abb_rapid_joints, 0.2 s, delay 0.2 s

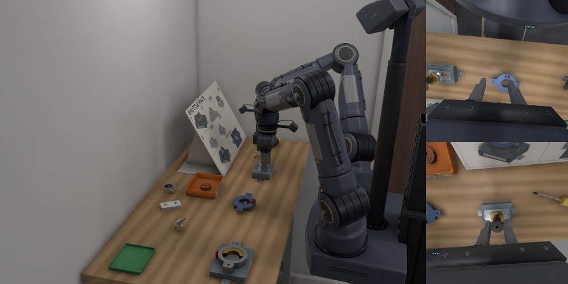R joints 41 21 54 108 -40 69 -156, 406 -245 966, 0 0 -100, 9 -100 0, 26. L joints -47 29 -2 101 -14 65 57, 344 -35 999, 0 0 -100, -8 100 0, 48. Torso joints 482. Base. Camera -4 1431 1737, 32 -86 -40, -94 -34 0
T_ROB_R: MoveAbsJ [41.5,20.9,53.8,108.3,-39.8,68.9,-156.0], vmax, fine, tool0;
T_ROB_R: g_MoveTo 26.5;
T_ROB_L: MoveAbsJ [-47.1,28.9,-2.5,100.9,-14.1,65.3,56.8], vmax, fine, tool0;
T_ROB_L: g_MoveTo 47.9;
Set_torso [482.2];
Set_base [0.0,0.0,0.0];

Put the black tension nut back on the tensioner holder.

T_ROB_R: MoveAbsJ [41.7,20.5,53.9,108.3,-39.3,69.0,-156.3], vmax, fine, tool0;
T_ROB_R: g_MoveTo 17.0;
T_ROB_L: MoveAbsJ [-47.2,28.7,-2.5,100.8,-14.1,65.5,56.9], vmax, fine, tool0;
Set_base [0.0,0.1,0.0];
